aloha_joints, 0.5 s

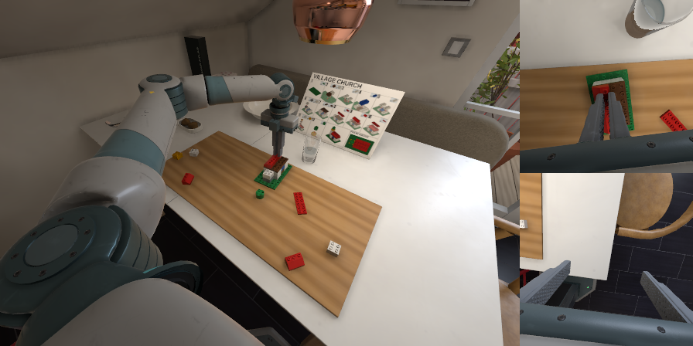R joints 136 60 -106 125 -58 98 -116, 420 -311 331, 0 0 -100, 0 -100 0, 128. L joints 92 52 -95 87 92 -85 40, 661 389 91, 2 -2 -100, 9 -100 2, 8. Torso joints 596. Base. Head 38 43. Camera 119 51 576, 57 45 -69, 62 -78 0
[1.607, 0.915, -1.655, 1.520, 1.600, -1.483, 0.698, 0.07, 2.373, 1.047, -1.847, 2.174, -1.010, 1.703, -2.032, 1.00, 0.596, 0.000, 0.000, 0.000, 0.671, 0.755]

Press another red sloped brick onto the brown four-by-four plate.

[1.616, 0.920, -1.648, 1.527, 1.605, -1.493, 0.700, 0.00, 2.374, 1.049, -1.847, 2.176, -1.009, 1.704, -2.031, 1.00, 0.596, 0.000, 0.000, 0.000, 0.670, 0.755]
